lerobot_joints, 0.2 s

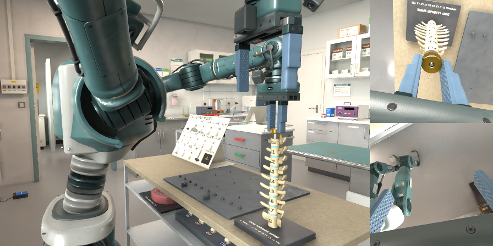R joints 29 121 2 118 -49 104 -155, 258 -384 1255, 0 0 -100, 0 -100 0, 110. L joints 105 -21 -85 43 -80 100 -108, 463 -162 1149, 0 0 -100, -11 99 0, 25. Torso joints 453. Base. Camera 3 -739 1233, 32 94 -10, 95 -32 -1
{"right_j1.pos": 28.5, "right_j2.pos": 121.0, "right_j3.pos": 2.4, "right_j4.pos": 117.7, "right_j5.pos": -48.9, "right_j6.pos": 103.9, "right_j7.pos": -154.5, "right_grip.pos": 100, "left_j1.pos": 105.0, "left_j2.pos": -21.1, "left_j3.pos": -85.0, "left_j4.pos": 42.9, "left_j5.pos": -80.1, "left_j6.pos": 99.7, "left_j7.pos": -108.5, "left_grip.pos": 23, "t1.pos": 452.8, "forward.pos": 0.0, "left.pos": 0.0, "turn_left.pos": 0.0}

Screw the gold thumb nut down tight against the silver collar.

{"right_j1.pos": 28.4, "right_j2.pos": 121.1, "right_j3.pos": 2.5, "right_j4.pos": 117.7, "right_j5.pos": -48.9, "right_j6.pos": 103.8, "right_j7.pos": -154.5, "right_grip.pos": 100, "left_j1.pos": 104.6, "left_j2.pos": -20.8, "left_j3.pos": -84.1, "left_j4.pos": 43.6, "left_j5.pos": -81.0, "left_j6.pos": 100.1, "left_j7.pos": -136.0, "left_grip.pos": 16, "t1.pos": 452.8, "forward.pos": -0.1, "left.pos": 0.0, "turn_left.pos": 0.0}
